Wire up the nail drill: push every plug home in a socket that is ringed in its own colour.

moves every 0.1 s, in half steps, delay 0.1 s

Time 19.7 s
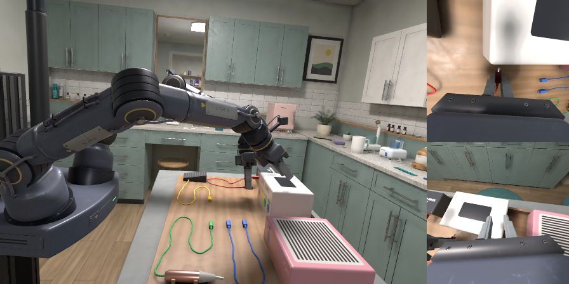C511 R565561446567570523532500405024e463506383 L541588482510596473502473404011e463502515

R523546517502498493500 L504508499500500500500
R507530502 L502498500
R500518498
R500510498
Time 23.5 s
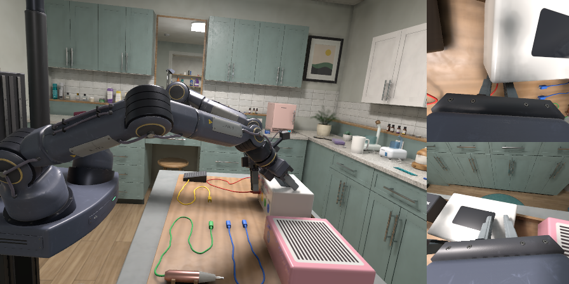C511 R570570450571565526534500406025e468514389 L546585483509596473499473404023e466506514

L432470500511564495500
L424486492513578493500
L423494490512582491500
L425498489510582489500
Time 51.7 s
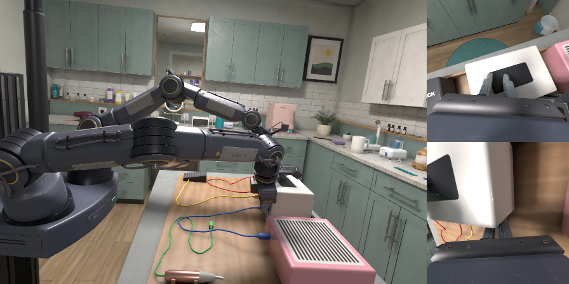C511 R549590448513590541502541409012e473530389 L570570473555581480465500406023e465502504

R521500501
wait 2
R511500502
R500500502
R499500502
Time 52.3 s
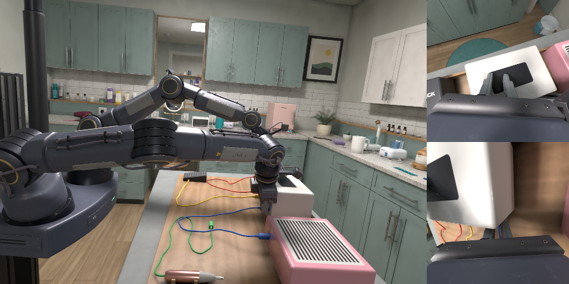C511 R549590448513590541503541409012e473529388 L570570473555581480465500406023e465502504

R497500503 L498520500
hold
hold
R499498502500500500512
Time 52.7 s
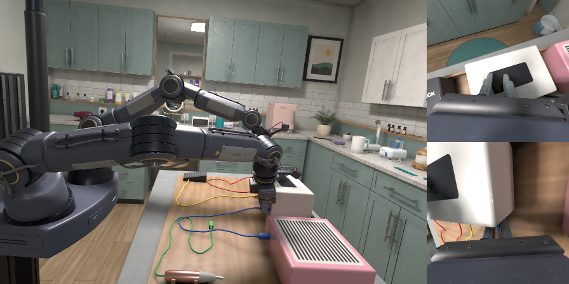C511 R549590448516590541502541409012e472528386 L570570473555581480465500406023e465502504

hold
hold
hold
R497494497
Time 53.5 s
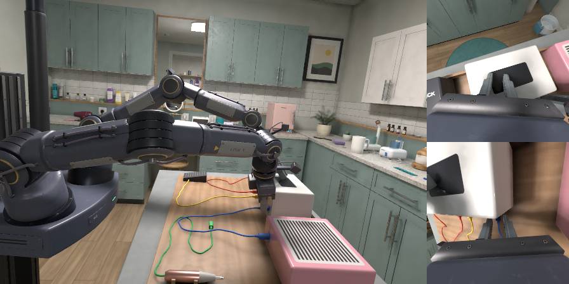C511 R546585446515590540506540408024e470525383 L570570473555581480465500406023e465502504

R423478455481422488500
R424488457482418486500
R424494459486418483500e473486449
R427498460488418482500
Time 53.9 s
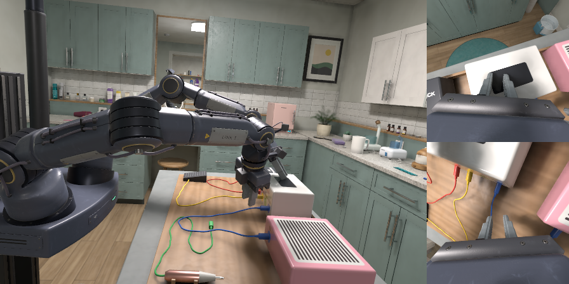C511 R532580437504594533553527420024e465518374 L570570473555581480465500406023e465502504

R429502460491418480500
R427504462493418479500
R432508465497422480500e464500443
R437514470500426482500e466510444
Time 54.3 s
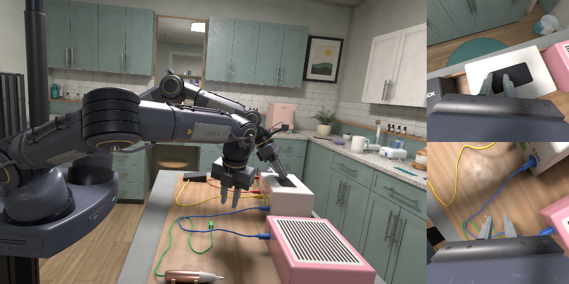C511 R515580427500596527595509470024e456515359 L570570473555581480465500406023e465502504

R457526484501450487500
R475532498501472494500
R488524503501486498500
R496510501
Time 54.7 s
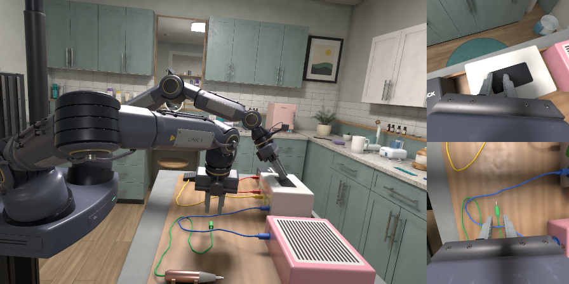C511 R507585424499596527600501501024e453518354 L570570473555581480465500406023e465502504

hold
R499500502
R499500502
hold
hold
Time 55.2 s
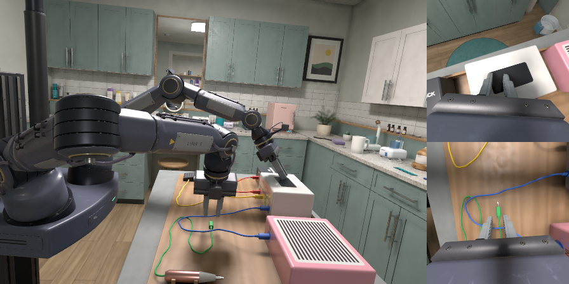C511 R507586424499596528600500503024e453518353 L570570473555581480465500406023e465502504

hold
R500500500
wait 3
R500522508
R501544514
R500552516
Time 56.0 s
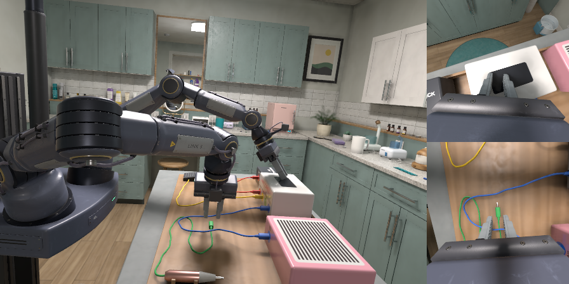C511 R507590425499596528600500503024e454519353 L570570473555581480465500406023e465502504

R499542515500500498500
R500526508
R499512504
hold
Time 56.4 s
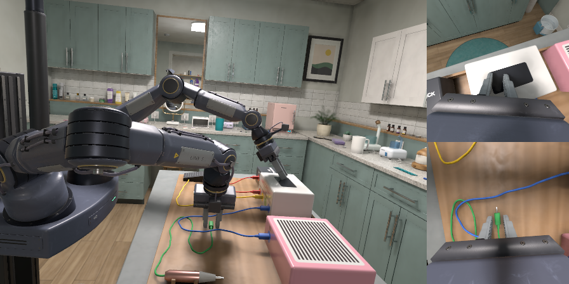C511 R507597428499596527600500503024e456523355 L570570473555581480465500406023e465502504

hold
hold
Re501508498
R498502499
hold
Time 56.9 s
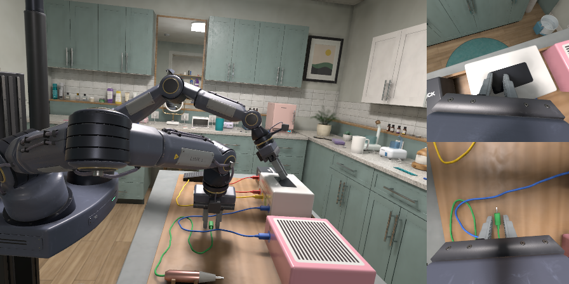C511 R507598428499596527600500503024e457524355 L570570473555581480465500406023e465502504

hold
R498502500500500500477
hold
hold
hold
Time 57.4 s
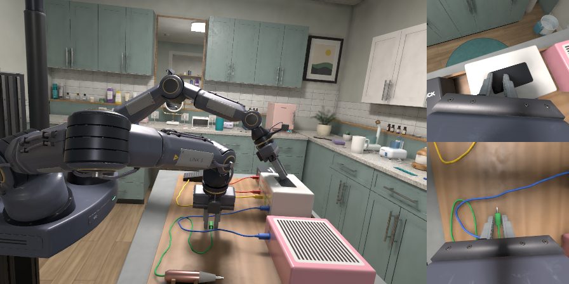C511 R507597427499596528600500503012e456524354 L570570473555581480465500406023e465502504

hold
hold
R502488500500504500500
R505462497500508502500
R518446506499524506500
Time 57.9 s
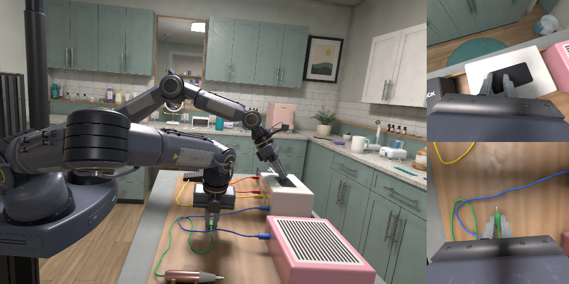C511 R507594427500596528600500500012e456522354 L570570473555581480465500406023e465502504

R533448527501550514500
R547458548504568517500e526484549
R550470556507574519500e531496552
R553482557511576518500e529500551
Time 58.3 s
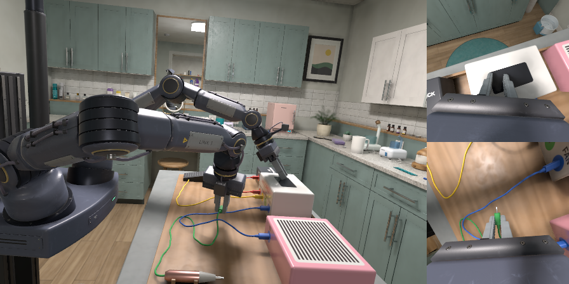C511 R516585435501595530590512458012e460518363 L570570473555581480465500406023e465502504

R555488559512578516500e526502549
R554492561513576513500
R556492563515578513500
R558492560519576510500
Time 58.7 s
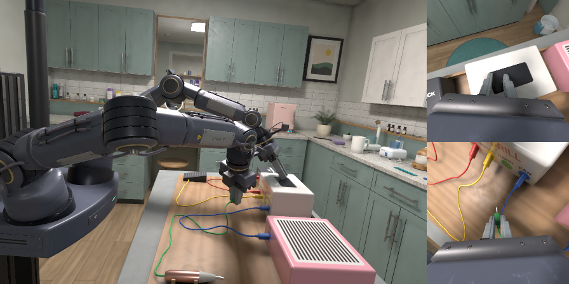C511 R527584446508593536558525422012e464518371 L570570473555581480465500406023e465502504

R557492556518572506500
R553500551517566504500
R547516540515552501500
R537532526510536500500e515520527
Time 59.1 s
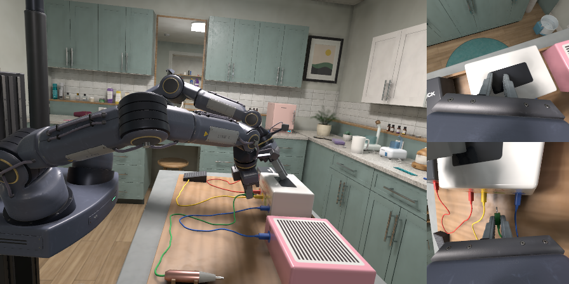C511 R538583457522589540513538408012e467517382 L570570473555581480465500406023e465502504

R523538511504518499500e514528515
R513532503
R508516498500500500500
R504504499
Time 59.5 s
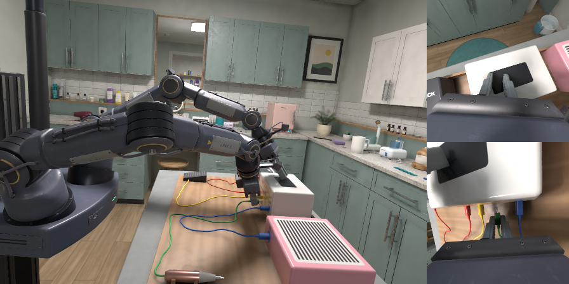C511 R543590460528588540502541409012e470521386 L570570473555581480465500406023e465502504

R502498500
hold
R500498500
hold
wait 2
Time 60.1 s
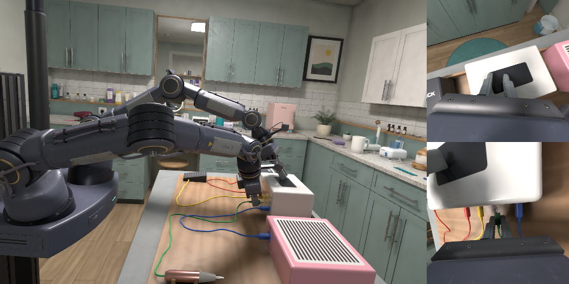C511 R544590460527588540503541409012e470522386 L570570473555581480465500406023e465502504

R500496498
hold
R504498499
R506500501500502500500
R507500502
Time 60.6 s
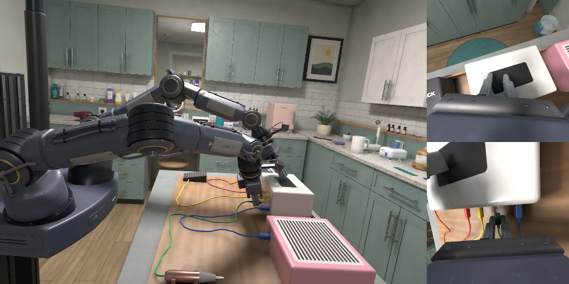C511 R545590459527588540503541409012e470522386 L570570473555581480465500406023e465502504

R509498502
R513498501
R515500501
R516500500501500498500
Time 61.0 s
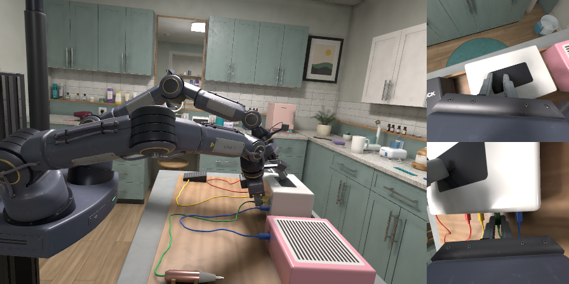C511 R547590460527588539502540409012e471524388 L570570473555581480465500406023e465502504

R516500500
R521500501
R523500501
R523500501
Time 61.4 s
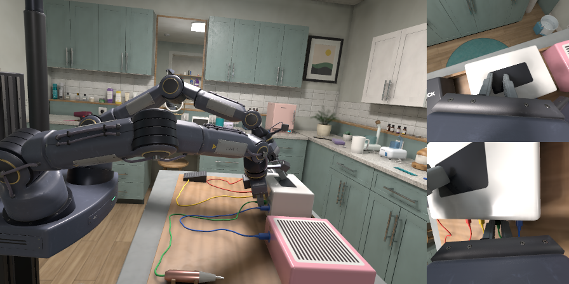C511 R548590460526588540502541409012e472525389 L570570473555581480465500406023e465502504

R525500500
hold
hold
R513500501
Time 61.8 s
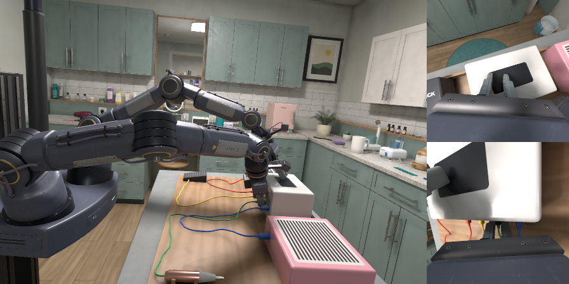C511 R548590460525588540502540409012e472526391 L570570473556581480465500406023e465503504

R502500500
R498500500
hold
hold
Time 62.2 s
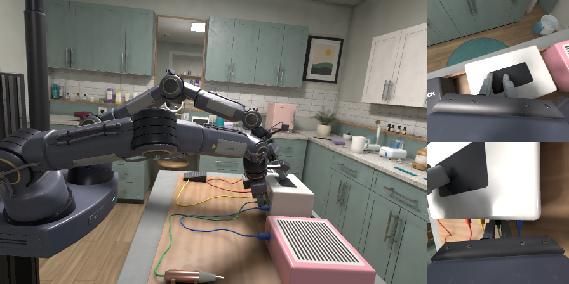C511 R548590460527588540502541409012e472525389 L570570473555581480465500406023e465502504

R498498500500500498512
hold
R498498500500500500500
hold
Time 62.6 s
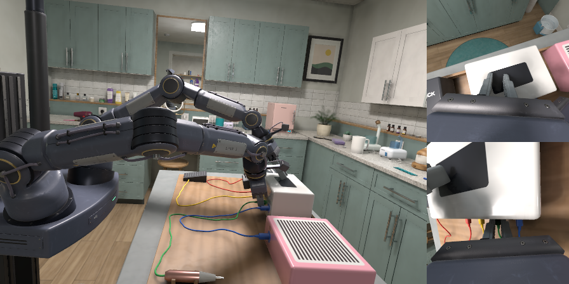C511 R548590460528587540502541409012e472524389 L570570473555581480465500406023e465502504

hold
hold
R498496499 L498514500
R489478490 L493482504501500504500
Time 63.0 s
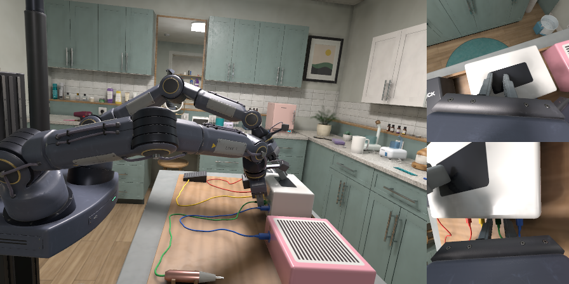C511 R548590460528588540502541409024e471524389 L570570473555581480465500406023e465502504

R477454483 L484446510501500506500
R453430485496500501500 L456424531504500507500
R430416492493498504500e468434477 L422430554505500513500
R416416502489496507500e465434484 L404446571506500517500
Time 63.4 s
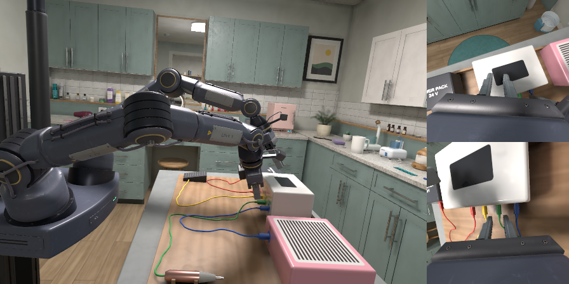C511 R542579457527588538502539408024e468517385 L564560478551584481465500406023e461496505

R413422507489496507500 L402456573507500519500
R412420511489498507500 L406462570507500519500
R410420511488498509500 L411464565507500519500
R416424510488498509500 L426470553506500515500
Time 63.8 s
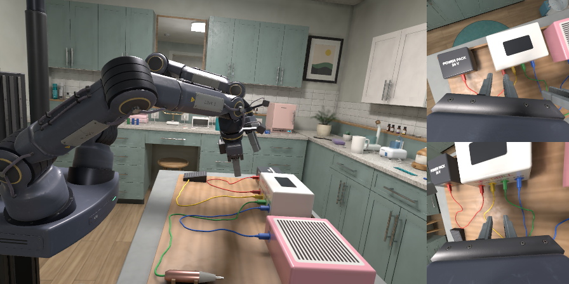C511 R524562458522592532502532405024e459501382 L545551493540591485466500406023e447483514

R424434510489498507500 L447480537505500511500
R440446508493498506500e476472504 L472490521
R456462504495498505500e486486501
R476480502
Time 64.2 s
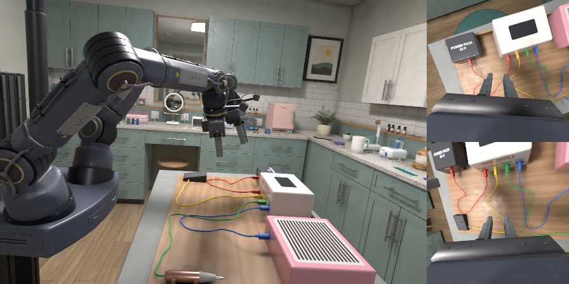C511 R510549460518595526502526403024e451491383 L535548499534593488466500406023e439478519

hold
R498498499 L498498499
hold
hold
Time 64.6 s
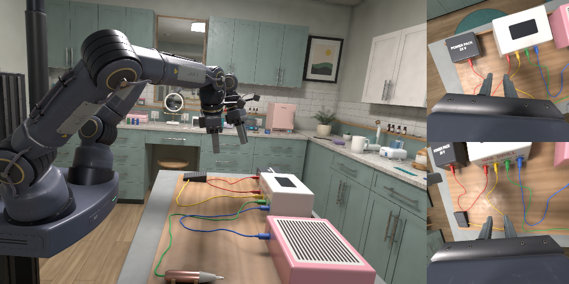C511 R508548460517595525502525403024e450490383 L536548499534593488466500406023e439478518

hold
hold
hold
hold
